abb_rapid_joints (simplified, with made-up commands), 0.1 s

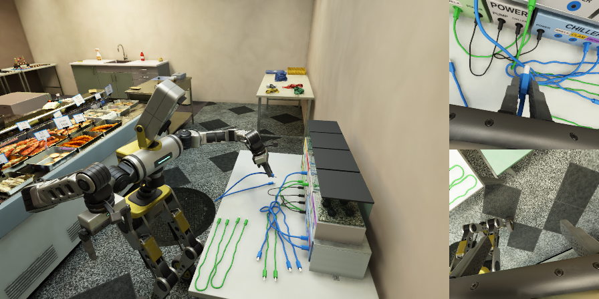R joints 165 70 -138 88 -70 115 -168, 350 -460 362, 0 0 -100, 0 -100 0, 110. L joints 80 53 -62 103 -116 99 60, 525 295 226, 42 14 -89, 32 -95 0, 16. Torso joints 380. Base. Camera 904 -748 911, -47 76 -45, 86 52 -2
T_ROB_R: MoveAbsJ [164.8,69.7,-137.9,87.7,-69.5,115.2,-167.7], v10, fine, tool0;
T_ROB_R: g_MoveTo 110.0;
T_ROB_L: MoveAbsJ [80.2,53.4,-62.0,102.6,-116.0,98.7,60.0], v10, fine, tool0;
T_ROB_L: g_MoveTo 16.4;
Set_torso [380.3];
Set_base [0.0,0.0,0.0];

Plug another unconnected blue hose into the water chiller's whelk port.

T_ROB_L: MoveAbsJ [77.8,47.0,-65.7,98.1,-126.4,91.9,61.7], v400, fine, tool0;
T_ROB_L: g_MoveTo 0.2;
Set_base [0.2,0.0,0.0];
